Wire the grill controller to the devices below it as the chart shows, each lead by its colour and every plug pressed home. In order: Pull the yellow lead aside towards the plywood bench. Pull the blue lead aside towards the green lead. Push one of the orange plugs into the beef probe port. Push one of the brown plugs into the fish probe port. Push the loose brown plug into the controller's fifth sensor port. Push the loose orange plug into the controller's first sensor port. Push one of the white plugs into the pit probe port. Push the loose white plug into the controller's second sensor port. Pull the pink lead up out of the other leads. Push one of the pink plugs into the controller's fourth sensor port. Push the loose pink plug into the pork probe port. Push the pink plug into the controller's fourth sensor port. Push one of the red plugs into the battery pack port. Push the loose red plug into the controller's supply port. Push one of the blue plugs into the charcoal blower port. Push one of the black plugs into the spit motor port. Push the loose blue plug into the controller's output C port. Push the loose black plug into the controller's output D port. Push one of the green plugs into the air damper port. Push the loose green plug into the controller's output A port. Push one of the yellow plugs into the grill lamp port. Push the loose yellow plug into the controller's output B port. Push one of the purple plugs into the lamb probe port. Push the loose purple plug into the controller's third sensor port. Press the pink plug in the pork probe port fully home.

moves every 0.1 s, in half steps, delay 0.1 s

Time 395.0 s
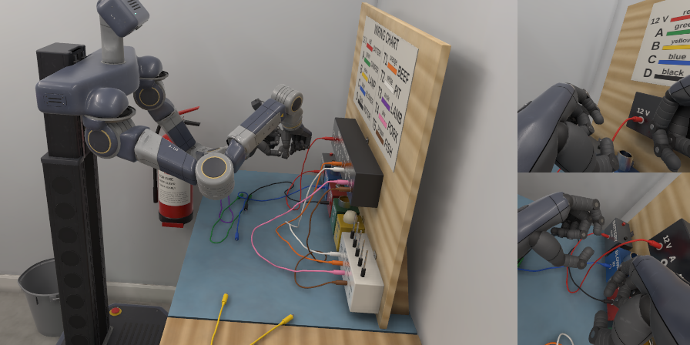C524 R531641591499600497545504589010t517529606i517565608m507544574r490541566l479540559e480625517 L529636617598522502488561421010t518471606i518435607m506457574r490460566l478461560e453675661

R442542428502530500500 L449386505515508491500e531476507
R435550420500534500500 L453390504513508493500e540470500
R432554415500540500500 L458398502511506493500e547466494
R432558415500544500500 L464416503509504495500e543466490
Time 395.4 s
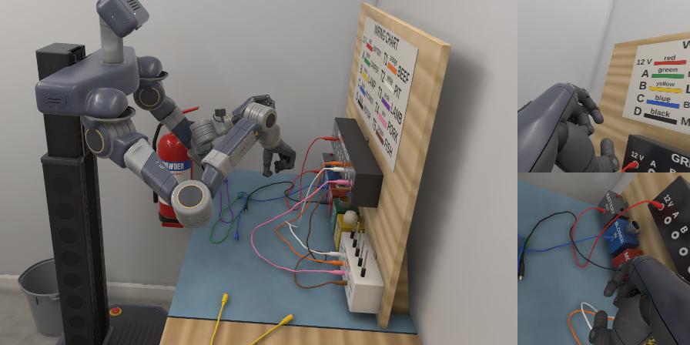C524 R519651575499600498565502576010t517529606i517565608m507544574r490541566l479540559e468636502 L519612618599517498487569429011t518472606i518434608m506457574r490460566l478461560e459670663

R433560417500546500500 L472438501506502497500e533472489
R437560422500550500500 L486466501504502496500
R440560428500554500500 L494488501
R449558439500554500500 L498498504
